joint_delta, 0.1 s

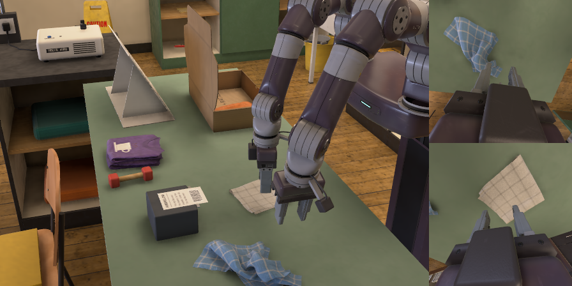R joints -36 51 27 71 -2 33 54, 424 71 71, -2 -4 -100, -27 -96 5, 52. L joints 27 42 22 80 20 46 -133, 462 333 152, -1 -28 -96, -100 1 0, 41. Torso joints 807. Base. Camera 847 1189 815, -22 -86 -47, -97 25 -1

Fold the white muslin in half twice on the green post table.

R491573456418492566584496 L500500500500500501500500 B500500500
